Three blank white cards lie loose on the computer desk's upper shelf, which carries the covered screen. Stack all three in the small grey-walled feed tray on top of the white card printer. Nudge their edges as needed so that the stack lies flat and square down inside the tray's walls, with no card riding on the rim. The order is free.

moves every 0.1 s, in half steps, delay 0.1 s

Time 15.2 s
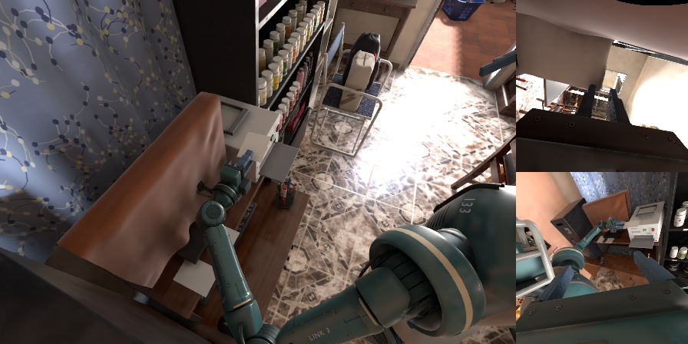C555 R625575357411538476483522596110e707620387 L498639367543507590503400506024e506657253

Le523552533
L504500500500494500500e522536515
L510502497498486499500e518518488
L513504494497478501500
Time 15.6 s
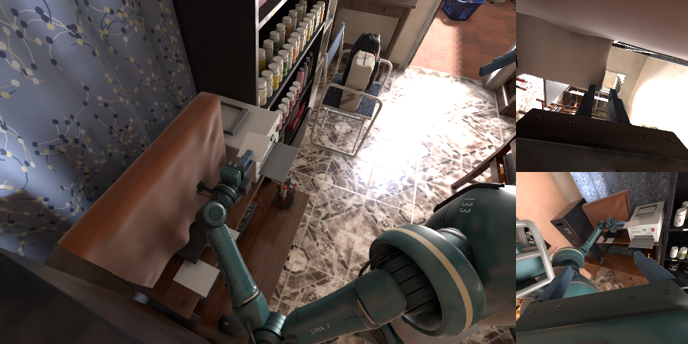C555 R624576357411538476483522596110e707620387 L498639367540507591502400507024e510665256

L516504493497472501500
L518504492499468502500
L517504494499466502500
L516504498500466500500
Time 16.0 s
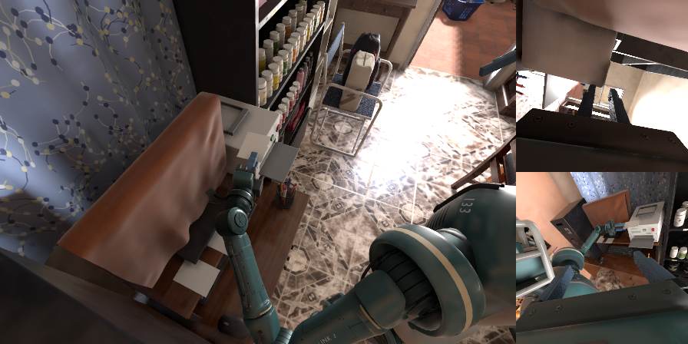C555 R625575357411538476483522596110e707620387 L502640366519509598502400509024e515665246

L514504502500468500500e509490473
L513502505502468501500e523530503
L511500511502466501500e542570534
L506500513502464501500e557586557
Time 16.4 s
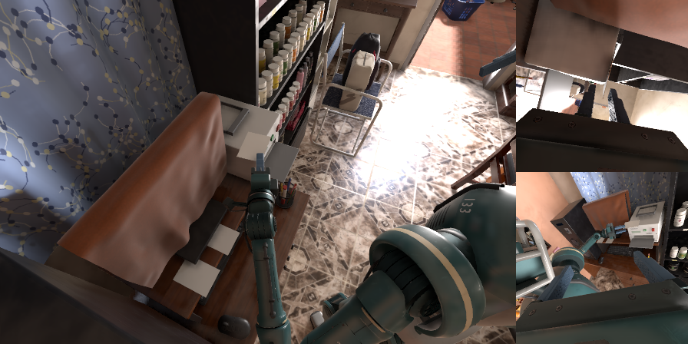C555 R625576357411538476483522596110e707620387 L505640366495508600500400508024e520670246

L504500512504462501500e563584569
L504500510504462501500
L504498510502464501500
L504498512502464501500
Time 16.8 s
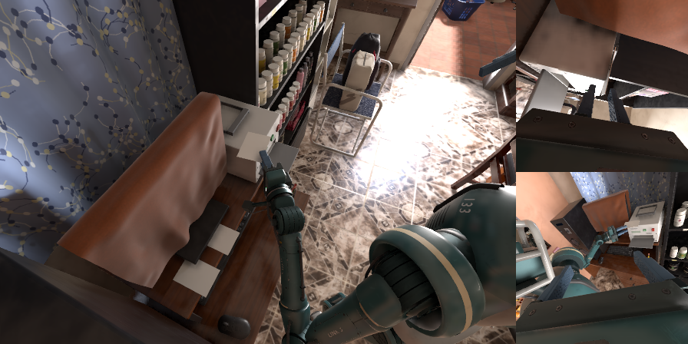C555 R625575357411538476483522596110e706620387 L506640369468505594498400505024e534687262

L502500512501464503500
L503500510501464503500
L501500507501464503500
L501500509501464503500
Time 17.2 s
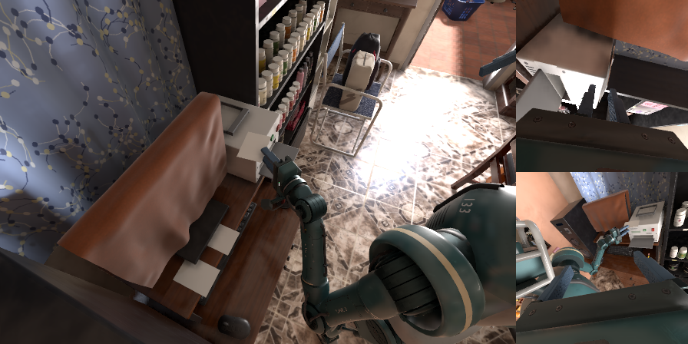C555 R624575357411538476483522596110e707620387 L507640371443504582498400503024e551695279

L501500509501464503500
L501498507501464503500e574500558
L501500507501464503500e555494550
L502500505502464501500e534492544
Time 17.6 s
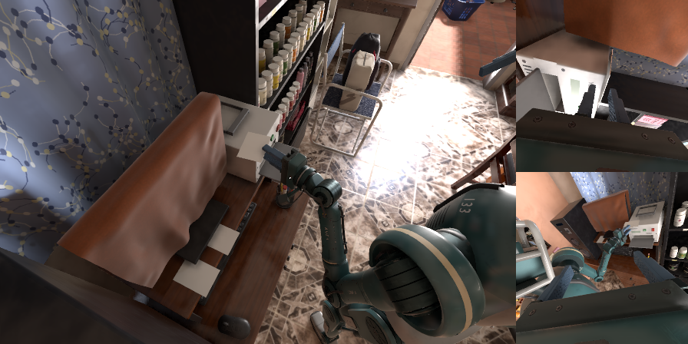C555 R625575357411538476483522596110e707620387 L507640373423503564498400502024e566695292

L502500505501464503500e515492543
L502498505501466503500e500490539
L503498503501470503500e488490534
L503498503501476503500e489490528
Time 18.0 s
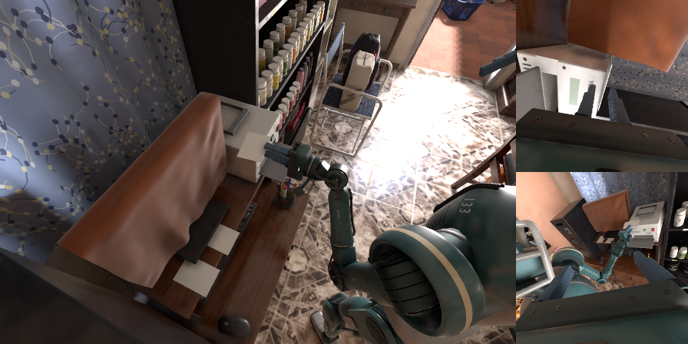C555 R625575357411538476483522596110e707620387 L508640374409501542499400500024e567693300

L501500503500482500500
L500500500500490500500
L500500500500496500500
L500500500
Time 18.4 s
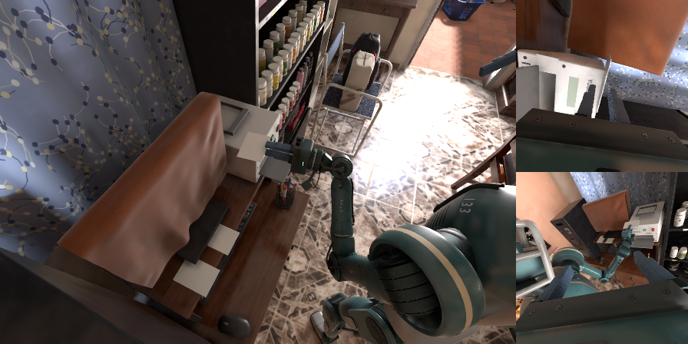C555 R625575357411538476483522596110e707620387 L508640375405500532500400500024e567692303

hold
L500500500500500500491
L494500500
L485498500500502500479
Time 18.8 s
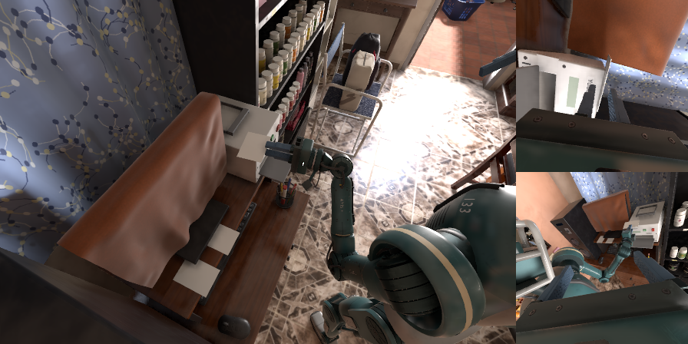C555 R625575357411538476483522596110e707620387 L508640375405500532500400500016e567692304

L485496500
hold
hold
L500500500
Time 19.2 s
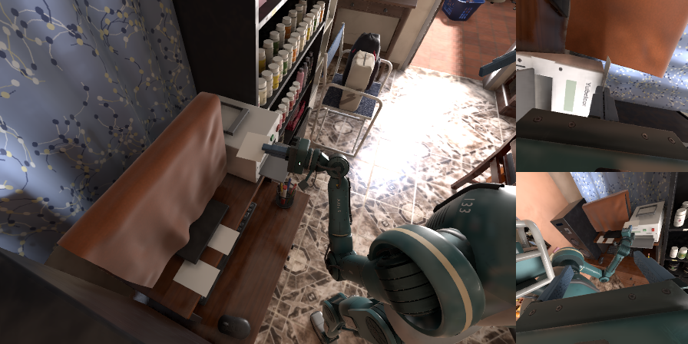C555 R625575357411538476483522596110e707620387 L506639375405500532500400500000e566692304

L502490505500502500500
L506474513498504495500
L504462527494506487500
L498454542492506482500e499456584
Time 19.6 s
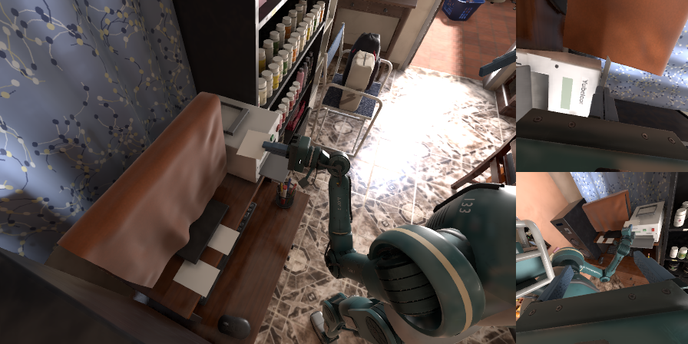C555 R624575357411538476483522596110e707620387 L507636377406504534497400501000e567689311

L486454555489508474500e493440598
L473458562486508471500e489428601
L459466563488508471500e480422591
L444474564489508474500e470422574
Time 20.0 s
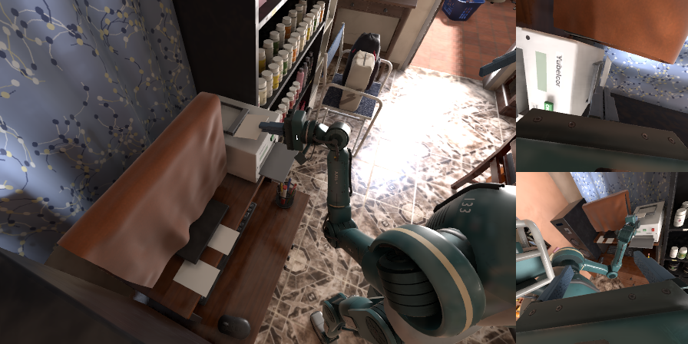C555 R625576357411538476483522596110e707620387 L502626389411524538478403510001e564674332

L436482556490506477500e462428556
L436488546492504482500
L447494535496502488500
L462496524497502492500
